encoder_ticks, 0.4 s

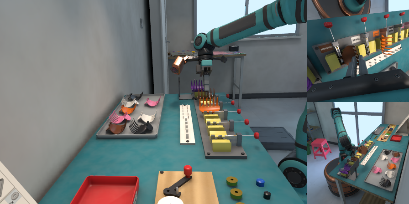R joints 69 -10 118 19 92 -49, 271 -358 90, 19 40 -90, 36 82 45, 8. Camera 826 580 365, -29 -91 -29, -95 32 -5
2838,1933,3387,2259,3089,1496,8

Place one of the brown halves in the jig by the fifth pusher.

2838,1933,3388,2258,3089,1495,23
